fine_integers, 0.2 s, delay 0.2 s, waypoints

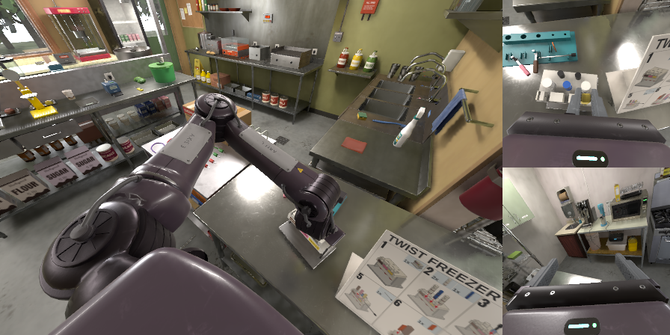R 109 -656 594, 49 -83 -26, -87 -43 -24, 110. L 473 33 243, 58 -16 -79, -27 -96 0, 18. Base. Head 40 44. Camera 116 52 757, 55 47 -69, 65 -76 0
10947,-65647,59374,17417,-13096,15394,11000,47274,3336,24337,28704,-3914,9703,1784,0,0,0,7020,7648

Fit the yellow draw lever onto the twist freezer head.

11035,-65647,59359,17410,-13090,15403,11000,47149,3403,24448,28545,-3788,10051,875,7,-76,-8,6996,7647
